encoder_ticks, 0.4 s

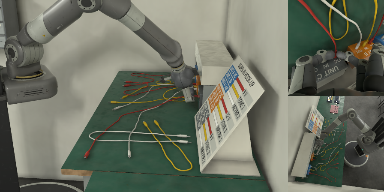R joints 57 51 42 95 -24 22 -75, 728 -225 32, 54 15 -83, 49 75 45, 3, tips 0 -15 158, 30 114 166, 0 11 162, -30 125 157. Torso joints 677. Base. Camera -120 -1391 560, 43 83 -35, 89 -46 0
2698,2623,2527,3133,1775,2302,1191,3,0,-15,158,30,114,166,0,11,162,-30,125,157,677,0,0,2048

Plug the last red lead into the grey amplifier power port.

2699,2623,2527,3133,1775,2302,1192,17,0,-22,158,30,116,165,0,19,161,-30,125,157,677,0,0,2048
